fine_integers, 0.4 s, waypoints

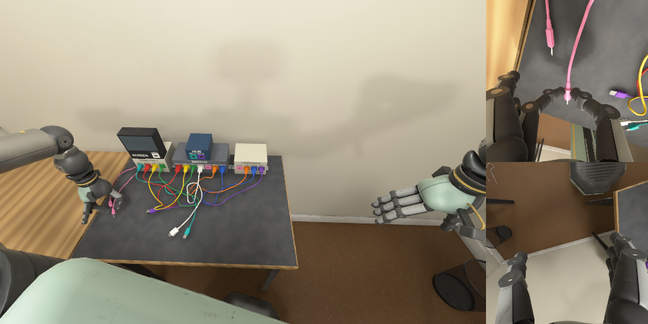R 424 -329 276, 0 0 -100, 0 100 0, 126, tips 0 -75 145, 23 74 147, 0 74 147, -23 74 147. L 326 591 63, -13 -8 -99, 62 -79 -1, 6, tips 0 14 144, 23 -79 144, 0 -10 146, -23 -86 142. Base. Camera 131 22 701, 64 17 -75, 25 -97 0
42446,-32905,27570,-11,-31392,22,12610,0,-7532,14508,2303,7366,14673,0,7366,14673,-2303,7366,14673,32613,59054,6253,29253,10166,-2283,646,0,1412,14426,2303,-7887,14427,0,-1004,14641,-2303,-8617,14187,0,0,0

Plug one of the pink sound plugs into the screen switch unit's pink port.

42378,-32927,27586,-10,-31402,11,12610,0,-7528,14510,2303,7360,14675,0,7360,14675,-2303,7360,14675,29655,50208,8490,24960,17532,-2192,0,0,311,14025,2303,-7798,14466,0,706,13838,-2303,-8843,14033,6,-2,-4
